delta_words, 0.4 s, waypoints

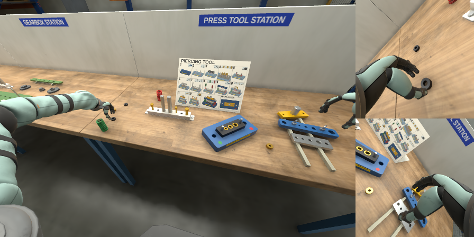R 512 295 304, -1 100 0, -2 0 100, 64, tips 13 1 104, 20 78 105, 6 78 105. L -413 478 556, 0 100 0, 6 0 -100, 38, tips 13 -14 104, 20 -65 105, 5 -65 105. Base. Camera 516, -2 68 73, 100 3 0

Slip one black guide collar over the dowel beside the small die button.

R right 0 tipaway 0 open 1t500500500i500500500m500500500 L right 3 away 1 open 1t500500500i500500500m500500500 B500500500
